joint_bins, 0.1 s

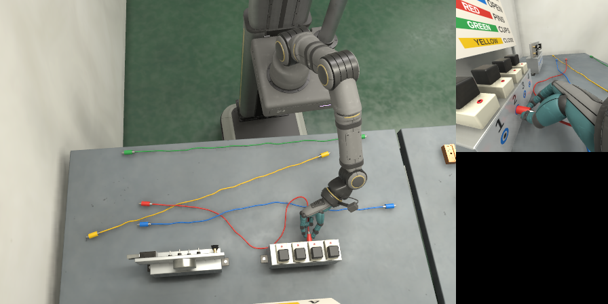R joints -12 44 -1 96 95 -53 17, 611 -47 49, 76 -16 -63, -20 -98 0, 2, tips 14 30 104, 13 50 105, 5 38 53. Torso joints 540. Base. Camera 807 -321 1282, -37 6 -93, 15 99 0

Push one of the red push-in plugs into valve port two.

128 128 128 128 128 128 128 0 128 128 128 128 128 128 128 128 128 128 128 128 128
